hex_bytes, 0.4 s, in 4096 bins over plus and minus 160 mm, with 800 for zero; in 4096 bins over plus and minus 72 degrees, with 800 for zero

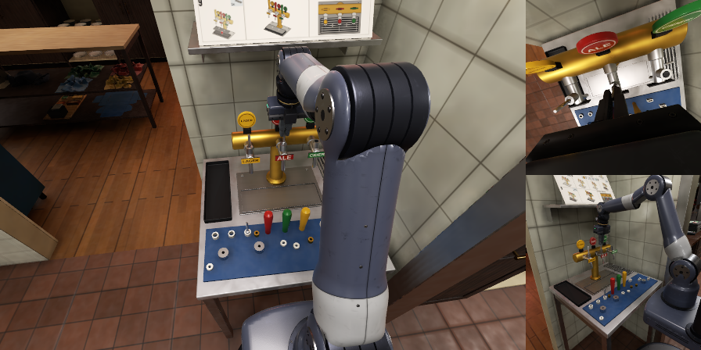R 66 451 595, -2 98 18, 99 0 14, 6. Base. Head -8 47. Camera 756, 0 74 68, 100 0 0

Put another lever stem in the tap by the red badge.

7EF7F686A800800800F71800800800800800
